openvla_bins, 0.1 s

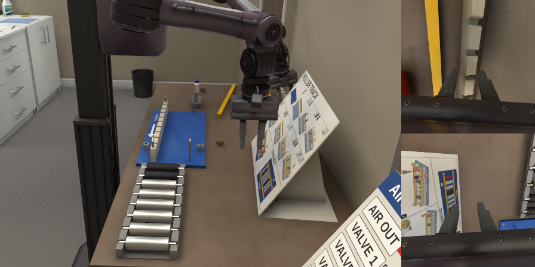R 126 25 983, -3 91 42, -100 -3 0, 32. L 360 -137 1628, 27 88 39, 96 -24 -13, 36. Base. Camera 573, 3 -91 -42

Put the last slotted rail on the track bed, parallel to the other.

128 128 128 128 128 128 74 128 128 128 128 128 128 83 128 128 128
